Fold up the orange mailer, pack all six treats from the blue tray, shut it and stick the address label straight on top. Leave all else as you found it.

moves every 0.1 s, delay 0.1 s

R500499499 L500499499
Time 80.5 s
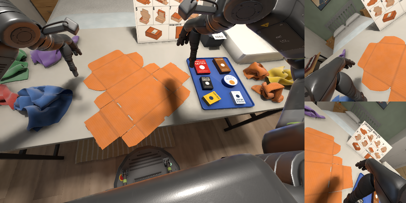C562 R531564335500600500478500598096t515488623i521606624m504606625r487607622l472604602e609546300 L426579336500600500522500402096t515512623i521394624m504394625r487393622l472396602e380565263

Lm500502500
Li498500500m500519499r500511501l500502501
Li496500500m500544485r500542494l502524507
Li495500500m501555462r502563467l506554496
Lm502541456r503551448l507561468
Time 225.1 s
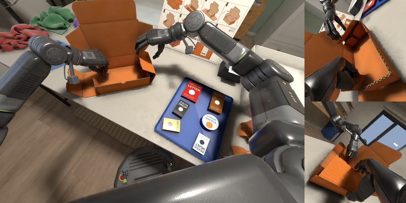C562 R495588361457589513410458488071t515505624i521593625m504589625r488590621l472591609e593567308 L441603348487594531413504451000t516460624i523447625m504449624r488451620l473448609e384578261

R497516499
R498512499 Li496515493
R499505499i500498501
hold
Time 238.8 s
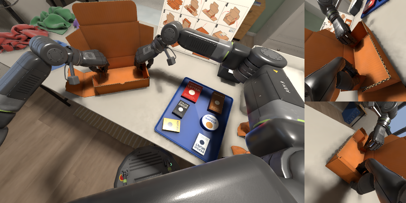C562 R491606357495597523402499481013t515533624i521561624m504561625r487560621l473560609e584560314 L441603348487594531413504452000t516461624i521448625m505450623r489452619l473448609e384578261

Ri500498500m500498500
R501500499
hold
Ri500497499m500497499l500498500 Lm500507496r500501500
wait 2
R501500500
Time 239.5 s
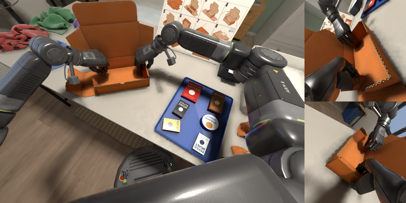C562 R491606357494597523402499481012t515533624i521561625m504561625r487560621l472558609e584560314 L441603348487594531413504452000t516461624i521448625m505450623r488451619l473448609e384578261

hold
Rt501513496i500494498m500496498r501497499
Rt502523491i500489496m500493497r501496499l500499499
Rt503528488i499486495m500492497r501495498l500498499
hold
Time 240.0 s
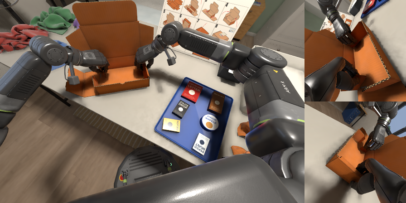C562 R492607357495597523402499481009t515535624i521559624m504559625r488559621l472558609e584560314 L441603348487594531413504452000t516461624i521448625m505450623r488451620l473448609e384578261

hold
hold
Rl501497500
hold
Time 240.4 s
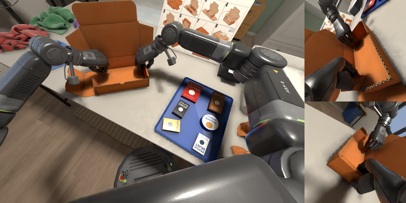C562 R492607357495597523402499481005t515538623i520557624m503558624r488558621l472558609e584560314 L440603348487594531413504451000t516461624i521448625m505450623r488451620l473448609e384578261

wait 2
R499499499t503518493i500492497m501496498r500497499l500498499 L494499495t501480492i499512494m500505497
R499500499t502513496i500495498m501497499r500498499 L486499491t501484494i499510496m500504498
R499501499t502510497i500497499m500498499 L481499490t501487496i499507497m500503499r499500500
R500502499t501507498i500498499m500499500r500498500 L480499492t501489496i499505498m500503498r500501499l500499500
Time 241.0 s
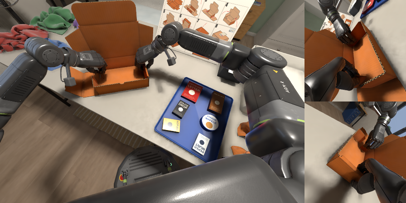C562 R492607357495597523402499481005t515537623i521557624m504558625r488558621l472558609e584560314 L438603346487594531412504452000t515461624i522449625m504449623r488449620l473448609e382578259

Rt501505499r500498500 L486500496t501489496i500502499m500503498r500502499
Rt501504499i500498499 Lt502489496i500499500r501503499
L495500500t503488497i500497501m500502499r500503499l500503499
Rt501504499i500498500 Lt504489497i499500500m500501500l501503499
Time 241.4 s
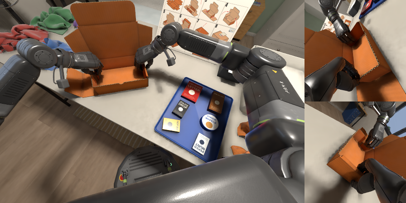C562 R491607357494597524402499481007t515537623i521559624m504559625r487559621l472559609e584561315 L434603345488594532412504453000t513464625i521451624m504448623r487445622l472443610e380577256

Rt501503499 L496500500i500501500
Lt503490497l500503499
Lt502495499i501500500m500501500r500502499l500502500
L497499500t499500500i500499500m500500499r500501500l499500500
L497498500t500501500i500498500m500499500r500499500l500499500
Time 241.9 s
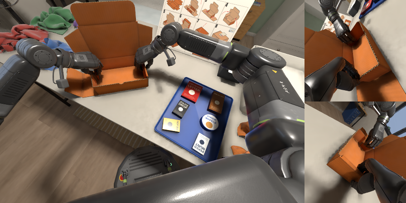C562 R491607357494597524402499481007t515537623i521559625m504559625r487559621l472558609e584561315 L434603344488594531412504453001t514465625i521450624m504447624r487444622l473441610e380577256

Rt501503500 Lt500501500i499497501m500498500r500499500l500498500
L499492500t501501499i500496500m500497500r500498500l500498500
Ri500499500 L500481498t501501499i500496500m500497500r500498500l500498500
Rt501504499i500498500 L504466495t502506499i500490501m500491501r501495499l499493499
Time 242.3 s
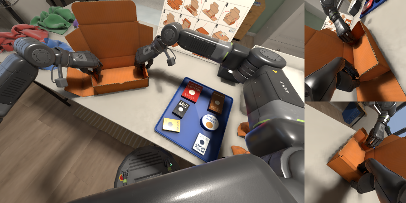C562 R491607357494597524402499481008t515536624i521558625m504559625r488559621l472557609e584561314 L433601344487594531412504452008t513468625i521447624m504444624r487441623l474438610e380577256

R502502499 L509456492500498500500t502511499i500485501m500487501r500490499l498488499
L518459487497495499500t502516499i500483501m500484501r500484498l500489500e500481512
L528475482493490497500t501516499i500481500m500483500r500485500l500485500
L534488478490486497500t500515500i500481500m500485501r501483500l500483499
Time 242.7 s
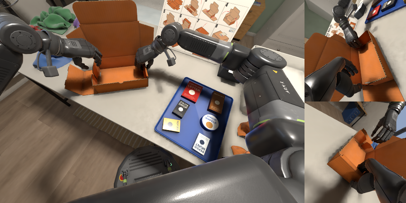C562 R491607357494597524402499481008t515535624i521558625m504558625r488558621l472557609e584561314 L437587341487595529414504449031t515478624i521432625m504432625r487430622l472427610e379571259

L536492477490484497500t500515501i500481500m500483501r501484501l500482497
Rt501506498 L536492477489483496500t500516500i500484500m500481500r500482500l500485496
L535492477489483496500t501514500i500484500m500479499r500481500l500487495
L535492477489484496500t500514498i500489499m500484499r500488499l499490495
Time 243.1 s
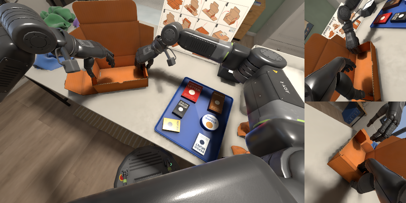C562 R491607357494597524402499481008t515536624i521558625m504558625r488558621l472557609e584561314 L452583330488599510429499430080t515501624i521406626m504406626r488405622l473404606e383568266

L535492477490484496500i500494499r500492499
L536494479490484497500i500497499r500496500
L539496483491483497500r500497500
L544500490494482498500
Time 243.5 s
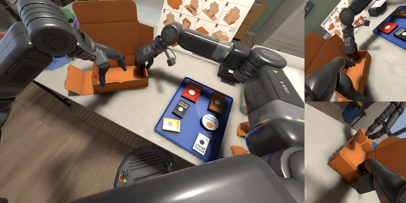C562 R491607357494597524402499481008t515536624i521558625m504558625r488558621l472557609e584561314 L467581321492599494447490416096t515512623i521398625m504394625r488394622l472398604e391566275

L550504499498482499500
L554508505499482500500e549495529
L555509508500481500500i500499500e547483527
L542507506501485500500e534478519
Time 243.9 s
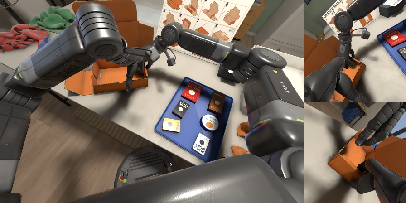C562 R491607357494597524402499481008t515536624i521558625m504558625r488558621l472557609e584561314 L487583321496599488470487406096t515512623i521395624m504394625r488393622l472398604e409565287

L522503503501492499500e517486509
hold
hold
hold
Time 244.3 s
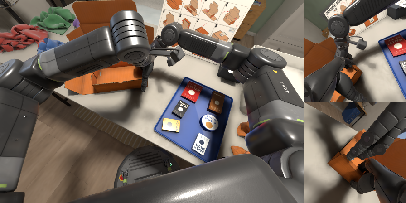C562 R491607357494597524402499481007t515536624i521558625m504558625r488558621l472556609e584561314 L496585322497599488480488403096t515512623i521394624m504394625r488393622l472398604e418559292

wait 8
Rt500505499i500497499l501499500
hold
hold
hold
hold
hold
Ll500498499
hold
hold
hold
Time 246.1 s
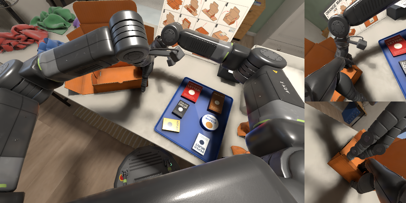C562 R491607357494597524402499481007t515536624i521558625m504558625r488558621l473556609e584561314 L496585322498599488480488403096t515512623i521394624m504394625r488393622l472396602e417559292

hold
hold
hold
hold
hold
hold
hold
hold
Rm500499500l499500500
hold
hold
hold
hold
hold
Rl501499500
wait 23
Rr500500501l499499500
hold
hold
Rr500499499l501498499
hold
hold
hold
hold
hold
L496507497500503500500e491498497
Rr500501500l500499500 L492514496500506500500e484496495
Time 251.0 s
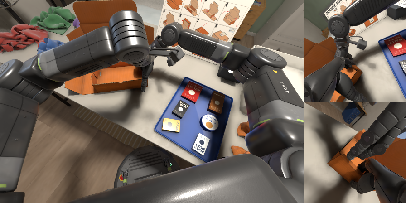C562 R491607357494597524402499481007t515536624i521558625m504558625r488558621l472556609e584561314 L496585322498599488480488403096t515512623i521394624m504394625r488393622l472395602e417559292

L492515497500505500500e486499495
L496511499
L499509499
L499509499
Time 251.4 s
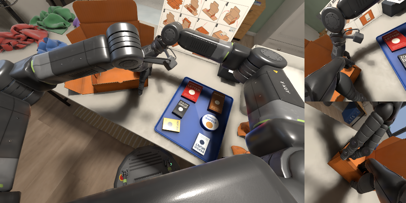C562 R492607357494597524402499481007t515535624i521558625m504558625r488559621l472556609e584561314 L494590321497599488474488404096t515512623i521394624m504394625r488393622l472395602e413558290

L498511498
Rt501506499l501498499 L497512498m501498501
Rm500498499
Lm500497502
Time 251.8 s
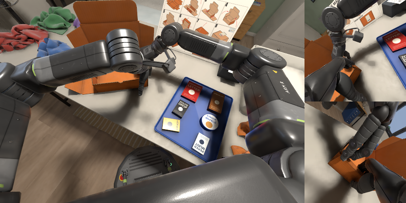C562 R492607357495597524402499482007t514536624i521557625m504558625r488559621l472556609e584561315 L494591322498600491474491404096t515512623i521394624m504395624r488393622l472395602e412560290

Rl501499500
Rt501506498m500499500
Lm500496502
hold
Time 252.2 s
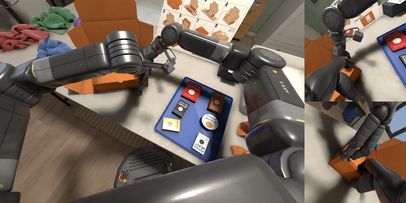C562 R492607357495597523402499481006t514536624i521557625m504557625r488559621l472556609e584561315 L493592322498600493474492404096t515512623i521394624m504395624r488393622l472395602e411560290

Lm500495502
Rl501498499
hold
Lm500494501
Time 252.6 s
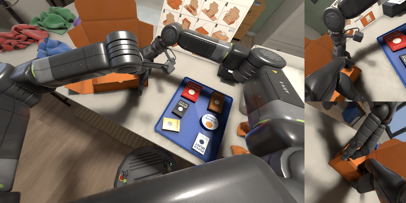C562 R492607357495597523402499481006t514536624i521557625m504557625r488559621l472556609e584561315 L493591322498600493474493404096t515512623i521394624m504395626r488393622l472395602e411560290

Rl501499500
Lm500493500
hold
hold
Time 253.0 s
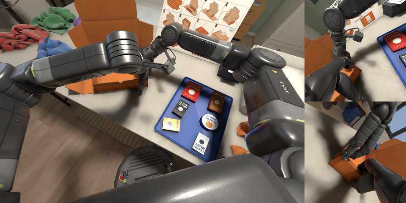C562 R492607357495597523402499481006t514536624i521557625m504557625r488559621l472556609e584561315 L493591322498600493474493404096t515512623i521394624m504395626r488393622l472395602e411560290

Rl501498499 L499510499m500492500
Rt502506498
hold
Rl501499500
Lm499491499
hold
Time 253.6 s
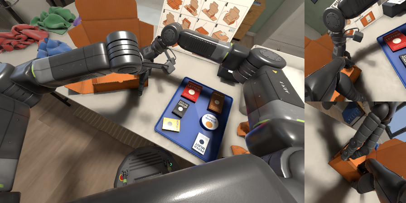C562 R492607357495597523402499481006t514536624i521557625m504557625r488559621l472556609e584561315 L494591322498600493474493404096t515512623i521394624m504395626r488393622l472395602e412560290

Rt502505499l500499500
Rt501502500i500499500
Rt500499500i500501500m500501500l500501500 Lm500491500
Rt500499500m500502500r500502500
Rt500498500i500503500m500503500r500503500l500502500 Lm500490499
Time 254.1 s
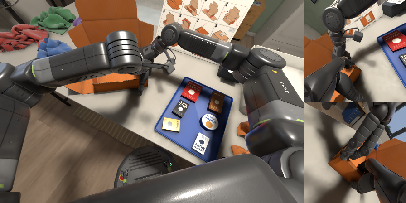C562 R491607357494597523402499481009t514534624i521558625m504558625r488559621l472556609e584561315 L494591322498600493474492404096t515512623i521394624m504394625r488393622l472395602e412560290

Rt500498500i500503500m500503500r500503500l500503500
Rt500495499i500506500m500506500r500505500l500506500 Lm500496500
Rt501494500i500507500m500507500r500506500l500508500 Lm500498501
Rl500507500 Lm500499501
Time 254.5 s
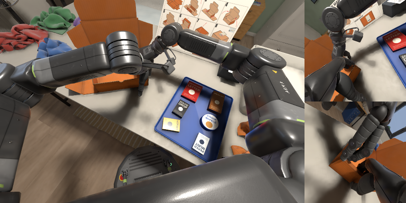C562 R491607357494597523402499481017t514531624i521563625m504563625r488564621l472561609e584561315 L494592322498600493474492404096t515512623i521394624m504388624r488393622l472395602e412560290

Rl501507500 Lm500500501
Lm500501501
Rt500499500 Lm500502502
Lm500503502
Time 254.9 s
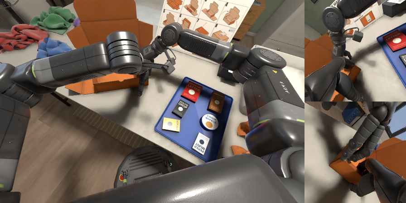C562 R492607357494597523402499482025t515527624i521567625m504567625r488567621l473569609e584561315 L494592322498600493474492404096t515512623i521394624m504389624r488393622l472395602e412560290

Rr500501500 Lm500503502
Lm500504502
Lm500505502
Lm500506502
Lm500506503
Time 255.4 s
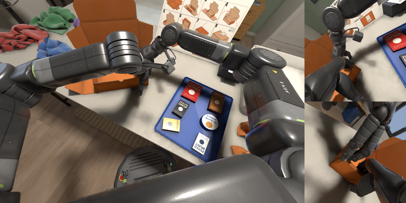C562 R492607357494597523402499482025t515526624i521567625m504567625r487568621l473569609e584561315 L494592322498600493474492404096t515512623i521394624m504390624r488393622l472395602e412560290

Lm501507503
Lm501507503
Lm501508503
Lm501509503
R499499500
Lm501510503
hold
Lm500511502
hold
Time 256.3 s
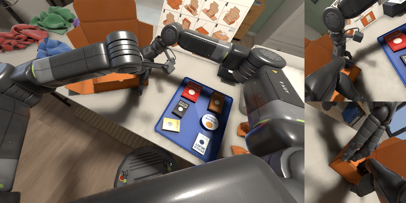C562 R491607357494597523402499482025t515526624i521567625m504567625r487568621l473569609e584561315 L493592322498600493474493404096t515512623i521394624m504391625r488393622l472395602e412560290

hold
Lm501511503
Lm501512503
hold
Lm501513503
hold
Lm501514503
hold
Lm501514503
Lm501515503
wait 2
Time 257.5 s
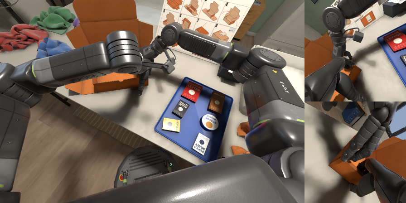C562 R491607357494597523402499482025t515526624i521567625m504567625r487568621l473569609e584561314 L493592323498600493474493404096t515512623i521394624m504392625r488393622l472395602e412560290

hold
Lm500514503
hold
hold
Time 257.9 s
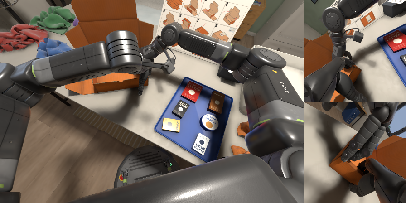C562 R491607357494597523402499482025t515526624i521567625m504567625r487568621l473569609e584561314 L494591323498600493474493404096t515512623i521394624m505394625r488393622l472395602e411560290

hold
hold
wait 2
L498508496t500498501i500502501m499511503r500501500
L498500496t500488501i500510501m499509500r500506500l500504502
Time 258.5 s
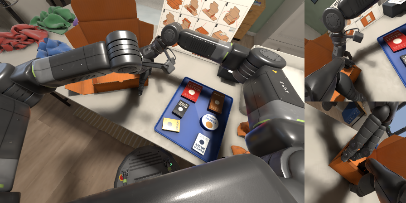C562 R491607357494597523402499482025t515526624i521567625m504567625r487568621l473569609e584561314 L494591323498600493474493404096t515512623i521394624m505395625r488393622l472395602e411560290

L496490496t500483501i500515501m500512500r500512500l500509505
L487481495r500512500
L476473495t500489500i500510500m500509500r500512500l500506503
L466473493t500488500i500512500m500512500r500512500l500508503
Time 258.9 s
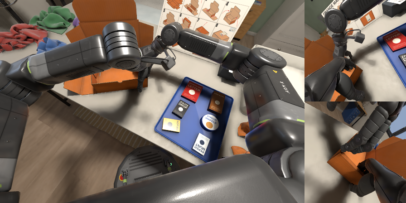C562 R491607357494597523402499482025t515526624i521567625m504567625r487568621l473569609e584561314 L492588321497599489474489404075t515497624i521409625m504406625r488404622l472403606e411557289

L459475494501500500500t500487500i500512500m500512500r500512500l500510502
L455480500505499499500t500490500i500511500m500512500r500512500l500510502
L453484507509499498500t500497500i500505500m500505500r500506500l500511500e459497471
L452487510511499497500t500499500i500504500m500506500r500505500l500505500
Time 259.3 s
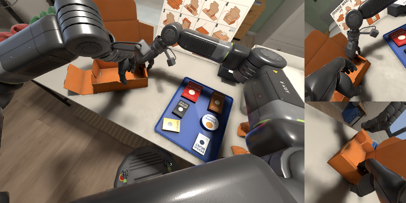C562 R491607357494597523402499482025t515526624i521567625m504567625r487568621l473569609e584561314 L476578320498600492475492404047t515483624i521422625m504420626r488419622l472414609e398554283

L453487510511498497500t500502500i500501500m500501500r500503500l500505500
L453488510511498497500t500494499i500505499m500503499r500503500l500503500
L456489510511498498500t500499500i500501500m500502500l500502500
L472493506507499499500t500496500i500502500m500502500l500502500
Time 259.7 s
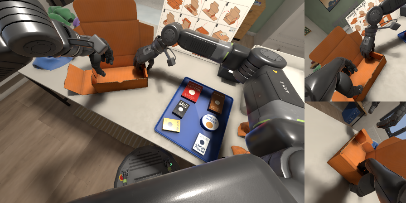C562 R492607357494597523402499482025t515526624i521567625m504567625r487568621l473569609e584561314 L457573325502600508477508403042t515482624i521426625m504424625r488425622l472422609e382555268

L489496502t501490498i500504499m500504499l500501500
L500499500t500500501i500499500m499500500
Lm500499500
hold
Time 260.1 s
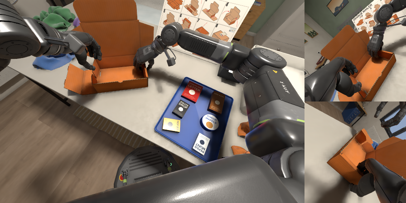C562 R492607357495597523402499482025t515526624i521567625m504567625r487568621l473569609e584561314 L450571327503599514478514404031t516475623i521430625m504428625r488425622l473423609e378556262

Lt500502500
hold
hold
L501499499
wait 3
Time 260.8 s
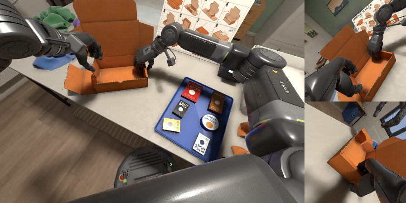C562 R492607357495597523402499482025t515526624i521567625m504567625r487568621l473569609e584561314 L450571327503599514478514404039t515480624i521427625m504426625r488425622l473423609e378556262

R500489499t500494500i500506501m500506500r500505500l500506500 L494500501502499499500
R500479499t500489500i500512501m500512500r500511500l500512500e500488502 L488500504503497498500
R500469498t500484500i500516500m500515500r500513501l500514500 L484501505503496498500
R499467497t500484500i500516500m500515500r500514501l500513500 L484500505503496498500
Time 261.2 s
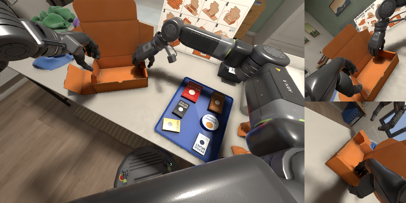C562 R491602357495597523402499482041t515519624i521575626m504576625r487576621l473578610e584559314 L447571329504599516480517403039t515480624i521426625m504426625r488425622l473423609e376556260

R498466496500502500500r500511500 L484500505503497498500
R495469494500505500500i500505500 L484500505504497498500
R491480493499511500500l500502499 L485501505504496498500
R488491492498516500500 L485500505504496498500
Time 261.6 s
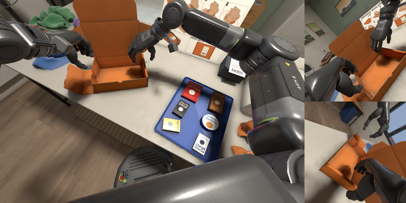C562 R490589355496597524401499486067t515506624i521588626m504587625r487589622l473588609e584552315 L440572331506598521486522403039t515480624i521426625m504426625r488425622l473423609e373558255

R486498491498518500500e494489503 L485501506503497498500
R486499491498519500500 L484500506503497498500e494500488
R486498492498519501500 L485500505503496498500
R487498492498519501500 L485500505504496498500
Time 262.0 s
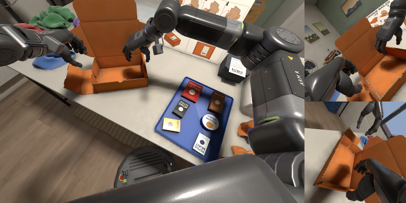C562 R485588352501598521400499509068t515505624i521588626m504588625r487589622l473587610e582548316 L435572334508596525490526404039t515480624i521426625m504426625r488425622l473423609e371559250

R487498491498519500500 L485501505504496498500
R487500491498518500500 L485500506504497498500
R489508493498515500500 L485500505503497498500
R493519495499511500500 L485500505503496499500
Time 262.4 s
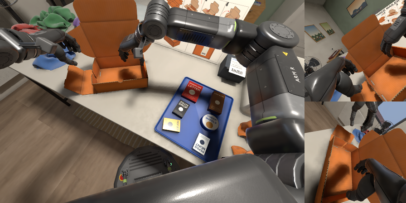C562 R479589349506598517407499537068t515505624i521588626m504588625r487589622l473587610e577546318 L428573337510595531497531405039t515480624i521426625m504426625r488425622l473423609e369560246

R497533497499506500500 L485500506504496499500
R500542498 L486500505503497498500
R501540499e499519499 L492499503502498499500
R501533499 L498498501
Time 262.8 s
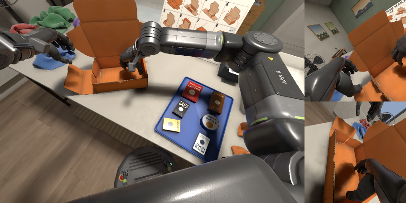C562 R478603348508599515410500544068t515505624i521588626m504588625r487589622l473587610e574552319 L421573339510593535502535406039t515480624i521426625m504426625r488425622l473423609e368561242

R501526499
R501523499 L501500500500500500500
R501513499 L500502509
L498504520
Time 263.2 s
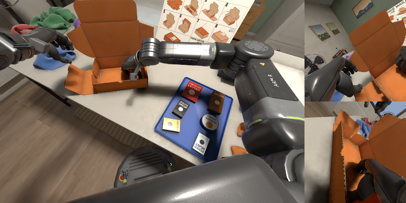C562 R477611349506599516410498544067t514505624i520586625m504588625r487589622l473587610e574557319 L421573341510593536502536407039t515480624i521426625m504426625r488425622l473423609e368561242

L497504526
R503512500t502500500i502502500 L497502525
Ri502503500 L497500522
Rt502501500 L497499521
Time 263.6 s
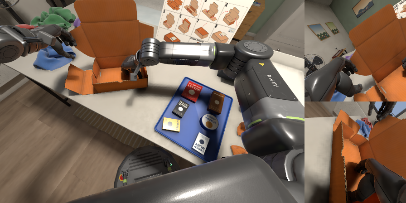C562 R477611349506599516410498544067t514505624i520586625m504588625r487589622l473587610e573558319 L419575350510593536502536407039t515480624i521426625m504426625r488425622l473423609e371563248

Ri502504500 L497498520
Rt503502501 L497498519
Ri503504501 L499499512
Ri503504501 L500499502m499498501e499497500
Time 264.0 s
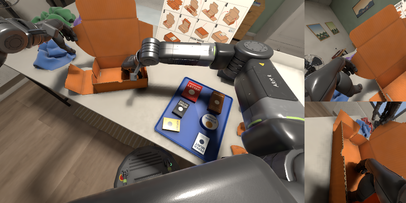C562 R477611349506599516410499544067t514505624i520587625m504588625r487589622l473587610e573558319 L418575358510593536502536407038t515480624i521426625m504427625r488425622l473423609e373563254

Ri503505501 L503497483e492496487
L506496466e487495476
L505495461500503501500
Ri502506500 L502497466500507502500
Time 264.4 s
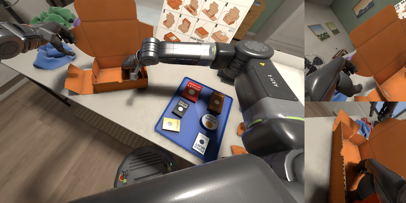C562 R477611349506599516410498544067t515505625i521586626m504588625r487589622l473587610e573557319 L419574349510593536502536407039t515480624i521426625m503425626r488425622l473423609e371562250

L497498478500512504500m501501499
Ri502506499 L494500487499516506500
L492500492500519506500
Ri502507499 L492500493500520506500
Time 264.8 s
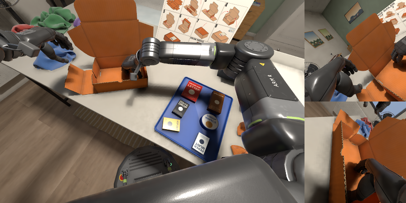C562 R477611349506599516410498544067t515506625i521587626m504588625r487589622l473587610e574557319 L418573341510593534483536408039t515480624i521426625m504426625r488425622l473423609e367560240

L491500493500519507500
L491499493500519507500
L492500493500519507500
Rt502501500 L492501493501519506500
